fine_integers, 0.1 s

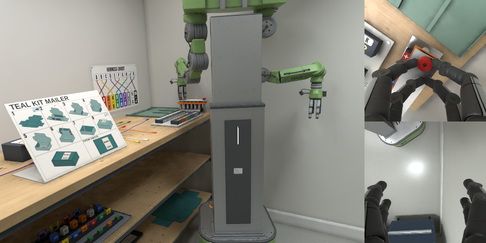R 40 -479 37, 0 0 -100, 89 -46 0, 126, tips 18 -74 147, 18 74 147, -18 74 147, -18 -74 147. L 483 319 110, 0 0 -100, 98 18 0, 21, tips 19 17 146, 18 -19 146, -18 -7 146, -18 5 146. Base. Camera -1508 200 370, 97 6 -22, 5 -100 -5
4000,-47857,3698,-26860,-16253,12,12610,1842,-7385,14667,1842,7367,14673,-1842,7367,14672,-1842,-7367,14672,48307,31889,11030,-20051,-24140,-19,2051,1944,1740,14597,1842,-1911,14606,-1842,-709,14638,-1842,480,14646,0,0,0

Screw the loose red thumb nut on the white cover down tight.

4012,-47890,3677,-26863,-16255,14,12610,1842,-7381,14668,1842,7362,14674,-1842,7362,14674,-1842,-7362,14674,48304,31783,10993,-20039,-24155,-2,2252,1955,1894,14506,1842,-2059,14511,-1842,-862,14548,-1842,632,14559,-8,-4,-1
